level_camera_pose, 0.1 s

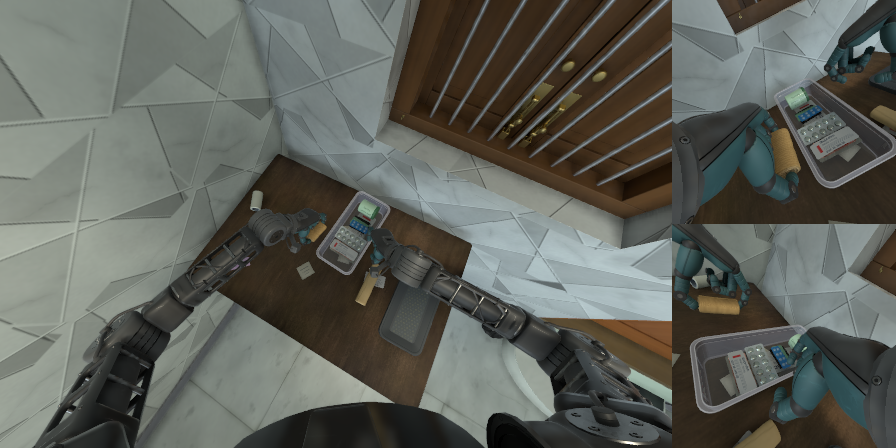R 113 722 195, -19 98 -3, -13 0 99, 25, tips 16 19 107, 16 75 108, 6 43 74, -10 40 66. L -69 723 250, 16 98 -13, -59 -1 -81, 41, tips 16 -10 115, 15 -87 116, 6 -44 68, -10 -41 60. Base. Head -6 69. Camera 1605, 0 93 36, 100 0 0
R528680299481598497487500599025t500500500i500500500m500500500r500500500 L483681312516598487441499419041t500500500i500500500m500500500r500500500 B500500500 E500500

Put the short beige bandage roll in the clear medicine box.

R536680297482598493462500592026m500500499 L496681322516598488443499418026t500496499i501508499r500500501
